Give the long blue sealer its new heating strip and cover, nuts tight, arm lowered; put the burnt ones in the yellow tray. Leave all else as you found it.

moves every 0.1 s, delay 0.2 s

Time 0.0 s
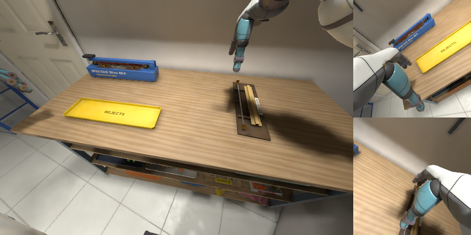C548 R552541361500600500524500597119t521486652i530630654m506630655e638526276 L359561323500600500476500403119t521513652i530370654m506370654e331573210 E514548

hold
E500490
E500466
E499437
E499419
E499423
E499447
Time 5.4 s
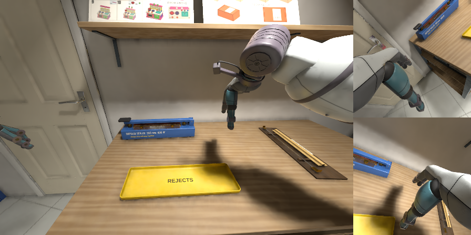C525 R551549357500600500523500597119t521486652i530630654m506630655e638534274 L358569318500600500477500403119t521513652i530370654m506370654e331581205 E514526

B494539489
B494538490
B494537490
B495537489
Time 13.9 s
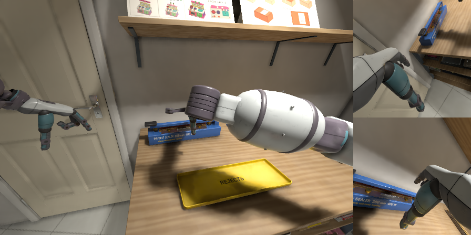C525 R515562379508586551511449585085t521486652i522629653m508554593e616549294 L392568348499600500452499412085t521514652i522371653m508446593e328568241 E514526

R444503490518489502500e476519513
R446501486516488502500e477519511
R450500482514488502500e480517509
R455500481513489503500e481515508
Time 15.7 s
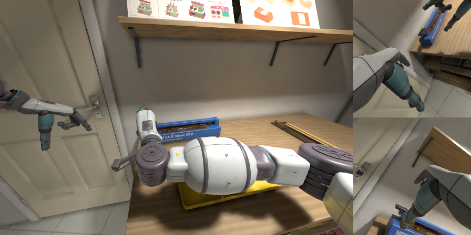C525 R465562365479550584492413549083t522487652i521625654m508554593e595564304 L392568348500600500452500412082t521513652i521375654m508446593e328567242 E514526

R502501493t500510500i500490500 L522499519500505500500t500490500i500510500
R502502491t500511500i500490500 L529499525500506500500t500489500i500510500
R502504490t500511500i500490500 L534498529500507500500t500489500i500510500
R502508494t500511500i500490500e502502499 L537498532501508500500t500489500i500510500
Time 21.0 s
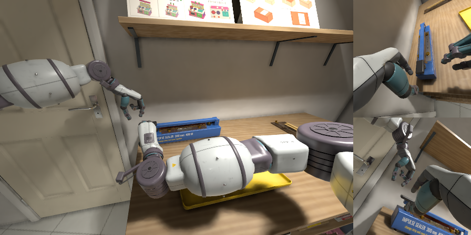C525 R465574366479550584492413549021t522529653i522587654m508554593e593549307 L443566394499600499421498439023t521472653i522412655m509445593e351530296 E514526

R495505518e493500503 L509505516496508498500
R494506521e494500503 L510505519496510498500
R494506524e492501503 L511507521495511498500
R494506527e492502503 L512515519495510498500
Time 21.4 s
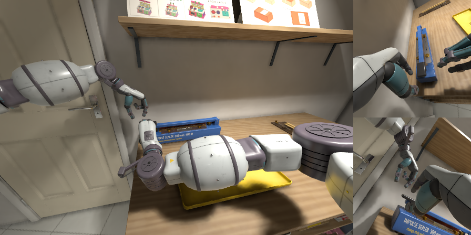C525 R463576373479550584492413549021t522529653i522587654m508554593e590549308 L447567400500600493414497449023t521472653i522412655m509445593e358529303 E514526

R493506528e489502504 L511524515496509499500
R493504526e492502503 L506530506
R494501524e492500503 L502530498
R495499519 L500527494
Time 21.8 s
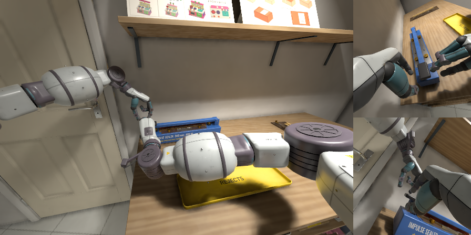C526 R460579385479550584492414550021t522529653i522587654m508554593e585550309 L451576405501599487408496461023t521472653i522412655m509445593e366532311 E514526

R496499516 L501522495500500499500
R498500513 L501518497
R499500511 L501515498500500500500
R499500506 L500509498
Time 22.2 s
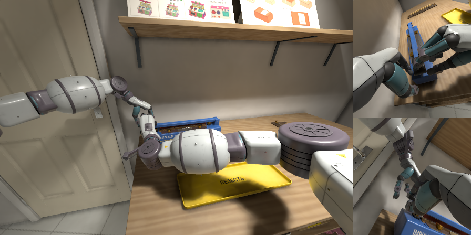C525 R458578393479550584492413549021t522529653i522587654m508554593e583551310 L452586404502599487408496461023t521472653i522412655m509445593e364536311 E514526

R499500503 L500505499
Re500497500
hold
hold
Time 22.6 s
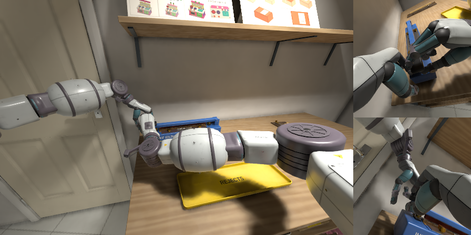C525 R458578395479550584492413549021t522529653i522587654m508554593e582551310 L452589403501599487408496461023t521472653i522412655m509445593e364536310 E514526

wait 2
Rt500503500i500499500
Rt499506500i500496500
hold
Rt500505500i500496500 Li500499501
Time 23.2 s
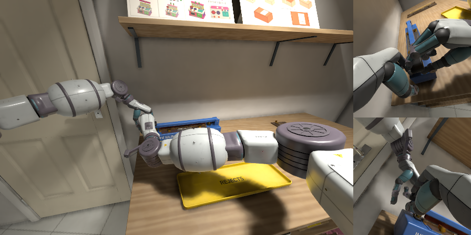C525 R458579395479550584492413549018t522532653i523586655m508554593e582551310 L452589403502599487408496461023t521472653i522412654m509445593e364537310 E514526

Rt500504500i500496500
Rt500504500i500496500
Rt500501500i500496500
Rt500499500i500496500
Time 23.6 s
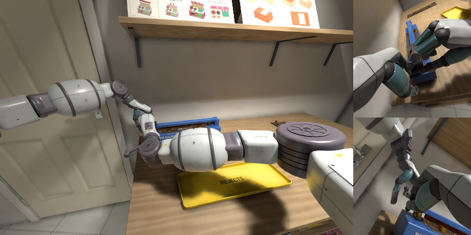C525 R458579394479550584492413549010t521537654i523581655m508554593e582551310 L452589403502599487408496461023t521472653i522412655m509445593e364537310 E514526

Ri500496500
Ri500496500 Li499498500
Ri500495500
Rt501509498i501493498m500500499 Li499498499
Rt503526492i504478491m500500497 L500502500
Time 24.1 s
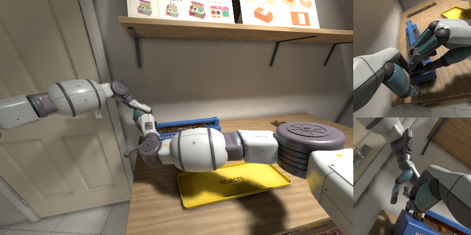C525 R458578395479550584492413549009t521536654i524575655m508554593e582551310 L452589403502599487408496461023t521472653i522412655m509445593e364537310 E514526

Rt505540484i507464482m500499496
Rt505543480i508460478m500500496 L500502500
Rm500500496 L500504500
Rm500500496 L500507500i499498501
R499498500m500500496
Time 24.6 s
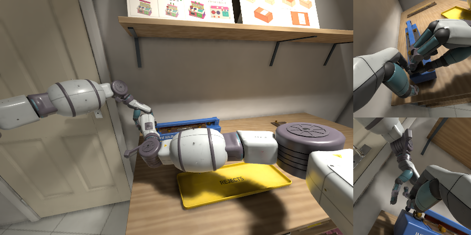C525 R458579395478549585492413548003t522540652i524573654m508554589e582551310 L452589403502599487408496461023t521472653i522412654m509445593e364537310 E514526

R499496500497500500500i508460478m500500496
R500494500
R500492500497499500500m500500496
R500490500497499501500 Li499496501
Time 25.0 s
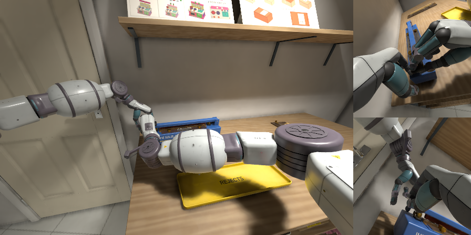C525 R458579395478548585493412548003t521540652i524573654m508554584e582552310 L452589404503599488408497461023t521472653i522413654m509445593e364537310 E514526

R500489500497500501500t506544480i508463480m500501497 L499507499
R501487500497500501500 Li499495501
R501486499497500501500e503487500
R501492500496500501500 Li499495501
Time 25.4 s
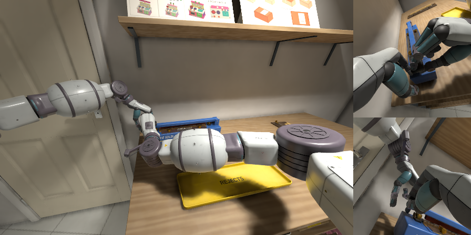C525 R458576395477548585494412548005t521536653i525568653m509555580e583551310 L452589403503599488408498461022t521472653i522413654m509445593e364537310 E514526

R499499501
R500499501496500500500 Li499495501
hold
R499503501
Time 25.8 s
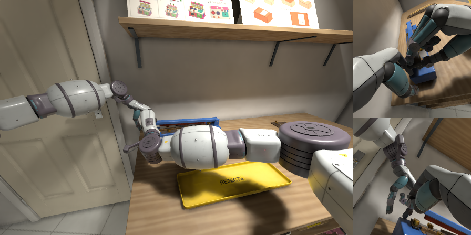C525 R458572395476547585497412548004t521538653i525570653m509555579e583550310 L452589403503599488408498461023t521472653i522413655m509445593e363537310 E514526

hold
R500501501500500500500 Li499494501
hold
Rt506543481i508463480m500501499
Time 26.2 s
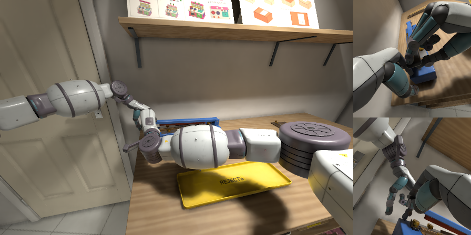C525 R458571395475545586498411546004t521538653i525570653m509555579e583551310 L452589403503599488408498461023t521472653i522413655m509445593e363537310 E514526

hold
Rt504537485i506468483
Rt501516495i502486494m500499500 L500502502
Rt500499500i499500500m500499501 L499496503
Ri500501500 L495486503i499495500
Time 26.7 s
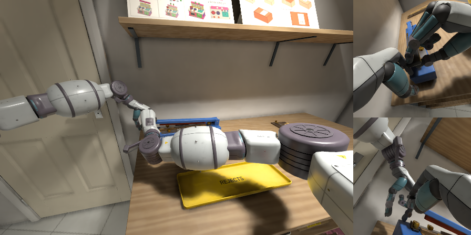C525 R458571395475544586499411545005t521538653i525570653m509556579e583551310 L452589404502599487408497461024t521472653i522411655m509445593e364537310 E514526

L489477502i500501499
L477478499i500504499
L467486495i500504500
R500498502497500500500 L465492494i500503500
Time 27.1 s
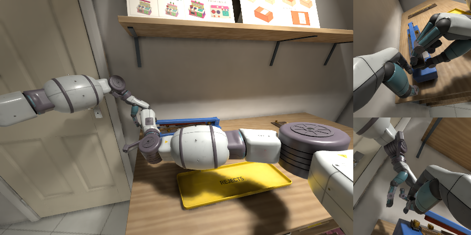C525 R458571395475546585498412547009t521535653i525572653m509555579e583550310 L447581404501599487408496461025t521472653i522409655m509445593e362534309 E514526

R500494502495500501500t500504500i499503501m500499513 L471494495
R502486502496499503500t501509499i500499500m500499511e504490499 L481496497
R504479501497499505500t502514497i501493498m500500504e505490499 L488497498i500501500e496503494
R506471502498500507500t501512497m500500496e507490498 L494498499
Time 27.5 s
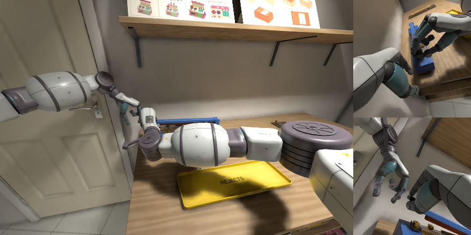C525 R458569395474550583499414551008t521535653i524573654m509554589e584548310 L435579402502599487408496461024t521472653i522411655m509445593e357533303 E514526

R508467502497500509500t501507498i501496499e509491497
R512459503497500511500t500505499i500498499m500500496e514489495
R515453503497500512500t500504499m500500496e514489495
R519450504497500513500t500505499i500497499e515488494
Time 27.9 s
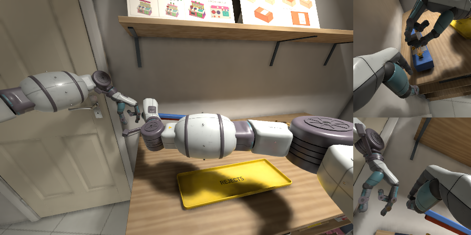C525 R461555396467549581510416554007t522536653i524573654m509554585e589544308 L433578401501599487408496461023t521472653i522411655m509445593e357534303 E514526

R522450504496500514500t501507499i501495499m500501497e519488492
R525451505496500515500t501510498i501492498e520489491
R527453505497500514500i501493498m500501498e519490491
R529454506497500514500t500507498i500496499m500501498e518491491
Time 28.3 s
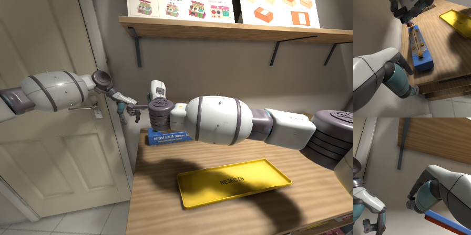C525 R470534397458545579526423558008t522536653i524573654m509555581e596540305 L433578401501599487408496461023t521472653i522411655m509445593e357534303 E514526

R532455507496500514500t500505499i500498500e519492490
R535457508496500514500t500503499i500499500m500500501e520493489 L500500500
R537459509497500514500i500500499m500499502e519494489
R538462509497500515500t500502500i500501500m500499504e519498489
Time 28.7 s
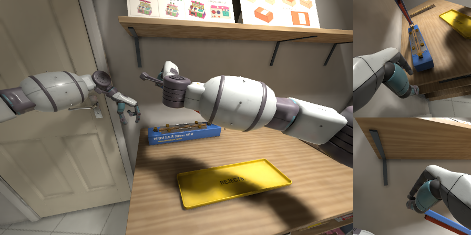C525 R482515400449539577541433562009t521536653i524573654m509556579e604536301 L433578401501599487408496461023t521472653i522411655m509445593e357534303 E514526

R540464509498500517500i500499500m500499504e520502488
R542467510499500518500t500506499i500496499m500499504e518507489
R544470511500500518500t501510498i501492498m500500501e519510488
R545473511501499518500t501507498i501496499m500501497e517513489
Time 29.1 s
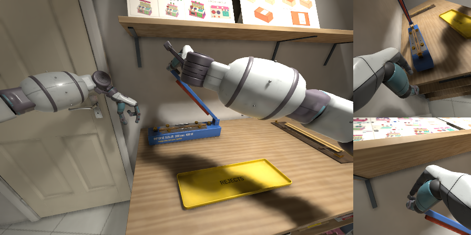C525 R499499404441529576556447564009t521535654i524574654m509554584e612537296 L433578401501599487408496461023t521472653i522411655m509445593e357534303 E514526

R547475512501499519500t500505499i500498500m500500497e516515489
R548479512501499519500t500503499i500499500m500500498e514516490 L506500500501501500500
R550480513501499519500t500502500i500501500m500500501e516515488 L514501499
R550484513501498519500t500502500m500500502e514517489 L523502497502501500500
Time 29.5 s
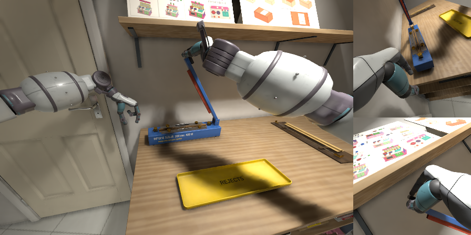C525 R518487408435511575567463564007t521536653i524573654m509555582e619542292 L434578401501599488408496461023t521472653i522412655m509445593e357534303 E514526

R552486514501498519500t500501500i500501500m500500504e513516489 L530502497502501500500
R552490513501498519500i500501500m500500504e511517490 L534501496502501500500
R552491513501497519500m500500504 L535501496502502500500
R552495513500497518500t500502499 L533502496503502500500
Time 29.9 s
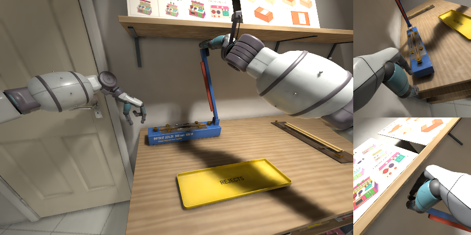C525 R539479414432492573573482566009t521536653i524575654m509555585e625548287 L445579400501600490407497462023t521472653i522412655m509445593e359533305 E514526

R553497513500497518500t501504499i500499500e508515491 L533502497
R553500513499497517500t500507498i500496499m500500498e510511489 L533502496502501499500
R553502513498497515500t501510498i501492498m500500496e508512490 L534502496503502499500
R550505512498497514500t501510497i501491497e504515494 L534502496
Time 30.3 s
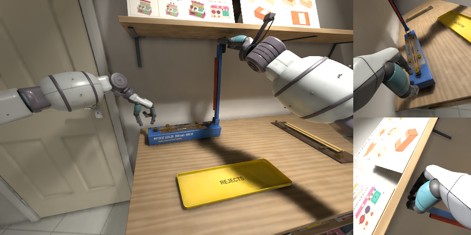C525 R562477419433474569571502570008t522537653i524575654m509555587e629554283 L459579399501600494407498464023t521472653i522412655m509445593e364532309 E514526

R546507511498497513500t501510498m500500496 L534502496502501500500
R540508510498498511500m500500496 L533502497503501499500
R534508508498498509500t501512497i502490497 L533501496503502499500e512502510
R525507506498498507500t501514496i502488496m500501497 L531501496
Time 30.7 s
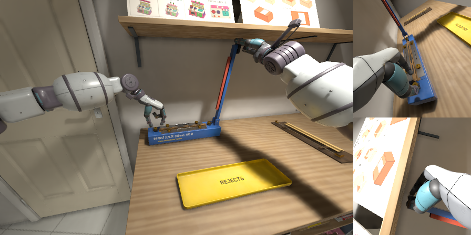C525 R582479424436464568567517572008t522537653i524574654m509555582e631559280 L474580397501600497406500466023t521472653i522412655m509445593e369531314 E514526

R520506505498498505500i502488497e506496493 L528502496502501500500
R514504504499498503500e505494493 L522500498e511498506
R508503502500498502500t501515496i502487496e503497496 L515501498501501499500
R502502502t502514497i502488496e502499498 L506503499
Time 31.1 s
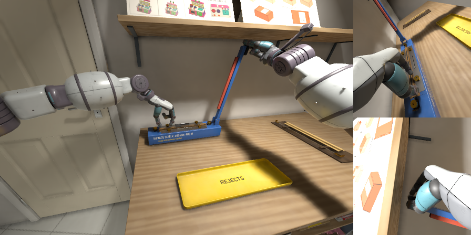C525 R591481426438461568564525573008t521537653i524574654m509556579e633558278 L486580396501600500405501468023t521472653i522412655m509445593e374531318 E514526

Rt501512497i501489497e502499498
Ri501490497 L500499500
hold
Rt501510498i501492498 Lt500499500i500502500
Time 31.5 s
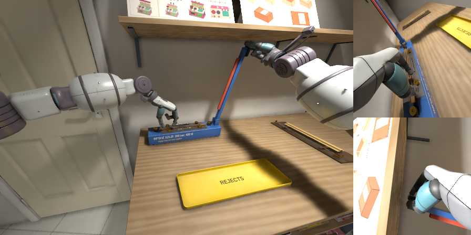C525 R592481426439460568564526573008t521537653i524574654m509556579e633558278 L487581396502600500405502469023t521472653i522412655m509445593e375532318 E514526

R498501500t501504499i501497499 Lt500496500i501506500
Rt500499500i500501500 Lt500495500
Lt500495500
Lt500496499i500505499
Rt500500499i500501500 Lt500501500i500501500
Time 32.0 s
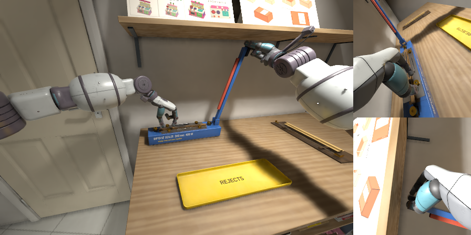C525 R592481426438460568563526573011t521535653i524575654m509556579e633558278 L487581396502600500405502469017t521468653i523417655m509445593e375532318 E514526

Rt500498500i499502500 Lt500499500
Rt500494500i498508500m500500502
Rt500493500i498511500m500499507 Lt500499500
Rt501496500m500499505
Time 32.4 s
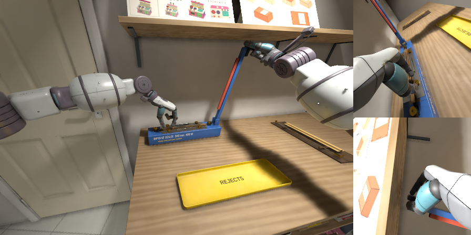C525 R592481426438460567563525573013t521533653i524578654m509556579e633558277 L487581396502600500405502469014t521467653i523418655m509445593e375532318 E514526

Rt501500500i499503500m500499509
R503500494t500502500m500500507
R505500487m499500506
R508501477500500501500i500499500e514505483
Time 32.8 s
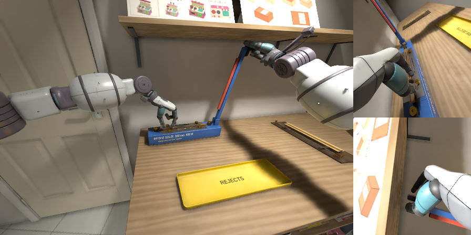C525 R592481426437460567563525574022t521528653i522587654m509554588e634558277 L487581396502600500405502469014t521466653i523418655m509445593e375532318 E514526

R510501470m500500502e518506477
R507505464498500499500e522504471
R500512463494500496500m500500501e523500469
R487519473490501493500e519493475
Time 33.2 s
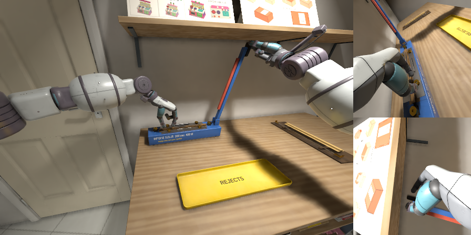C525 R595482416438460568563526573021t521530653i522586654m509554592e641561268 L487581396502600500405502469014t521466653i523418655m509445593e375532318 E514526

R475526486487501489500 L500500500
R468530494486501487500
R468530496485501487500 L500500501
R469531496485501488500
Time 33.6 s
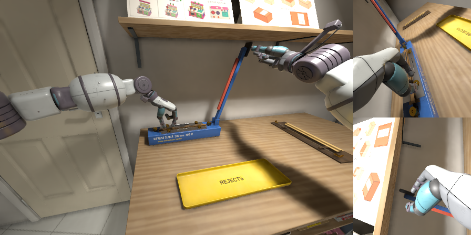C525 R588492406436478573568529568020t521530653i522586654m508554593e646558262 L487581396502600500405502469014t521466653i523418655m509445593e375532319 E514526

R469529495485501487500e496482509
R468530496484501487500e494481512
R468528496485501487500e491482515
R469530497485501487500e489484516
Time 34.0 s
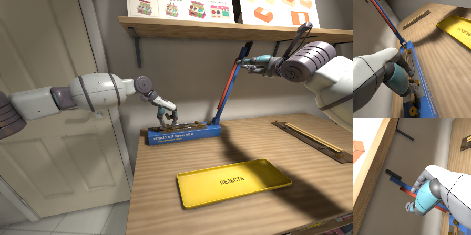C525 R575506404436506577575530560020t521530653i522586654m508554593e645552265 L488581396502600500405502469014t521466653i523418655m509445593e375532319 E514526

R471530498485502487500e486484519
R473531499485502487500e484485521
R475532500485502487500e482486522
R476533502484502488500e480487523
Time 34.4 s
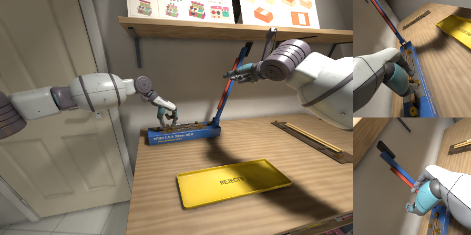C525 R563521403442533574581527552020t521530653i522586654m508554593e639546272 L488581396502600500405502469014t521466653i523418655m509445593e375532319 E514526

R477532502484501488500e478487524
R480534503485501487500e478489523 L500500500
R482533504485502487500e476489523
R482534505485502487500e473490524
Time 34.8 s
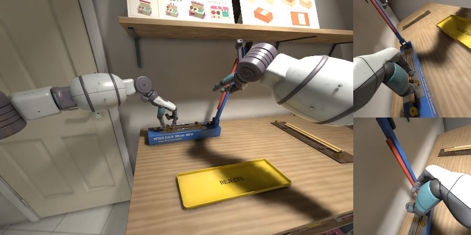C525 R554536403452558565587523544020t521530653i522586654m508554593e631541282 L488581396502600500405502469014t521466653i523418655m509445593e375532319 E514526

R481534505485502487500e471491524
R482536505485502487500e469493524 L500501500500500501500
R482535505485502488500e467494524
R482535505485502488500e463495525
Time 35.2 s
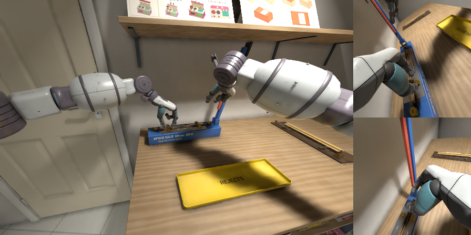C525 R546551404466579551591514538020t521530653i522586654m508554593e618537292 L488581396502600500405502469014t521466653i523418655m509445593e375531319 E514526

R481535505485502487500e463497523 L500500500
R482533505487502488500e462498522
R483532505488502489500 L500500500
R487526504489501490500
